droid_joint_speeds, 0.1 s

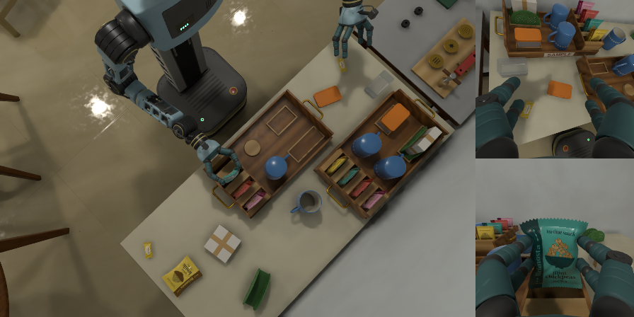R joints -19 14 -3 121 -27 -15 128, 532 -251 935, 100 1 -2, 1 -100 0, 60, tips 19 -38 131, 19 38 131, -19 38 131, -19 -38 131. L joints 9 45 14 118 -117 83 -81, 519 331 1004, 64 -31 -71, -21 -95 23, 94, tips 19 55 131, 19 -55 131, -19 -55 131, -19 55 131. Torso joints 683. Base. Camera 641 -304 2021, -11 10 -99, 69 72 -1

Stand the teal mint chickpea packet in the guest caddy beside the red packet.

[0.04, -0.09, -0.05, -0.25, -0.20, 0.04, 0.18, 0.48, 0.000, 0.000, 0.000, 0.000, 0.000, 0.000, 0.000, 0.000, 0.000, 0.000, 0.000, 0.000, 0.00, 0.00, 0.00, 0.00, 0.00, 0.00, 0.00, 0.15, 0.000, 0.000, 0.000, 0.000, 0.000, 0.000, 0.000, 0.000, 0.000, 0.000, 0.000, 0.000, 0.001, 0.000, 0.000, 0.00]
